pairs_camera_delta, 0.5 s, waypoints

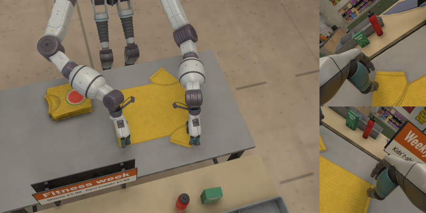R -193 168 1882, -7 49 87, 28 85 -46, 42, tips 22 27 153, 30 89 154, 6 89 154. L 169 166 1919, -7 48 87, -27 -85 45, 42, tips 22 -27 153, 30 -89 155, 6 -90 154. Base. Camera 1795, 7 -49 -87

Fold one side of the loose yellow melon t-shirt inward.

R: position x=-4 y=+12 z=+8 rotation rx=-0.2 ry=+0.0 rz=+0.0 grip=+1 thumb thumb_x=+0 thumb_y=+0 thumb_z=+1 index index_x=+0 index_y=+0 index_z=+0 middle middle_x=+0 middle_y=+0 middle_z=+0 | L: position x=-7 y=+21 z=+5 rotation rx=-0.4 ry=+0.0 rz=-0.2 grip=+1 thumb thumb_x=+0 thumb_y=+0 thumb_z=+0 index index_x=+0 index_y=+0 index_z=+0 middle middle_x=+0 middle_y=+0 middle_z=+0 | base forward=+0 left=+0 turn_left=+0.0
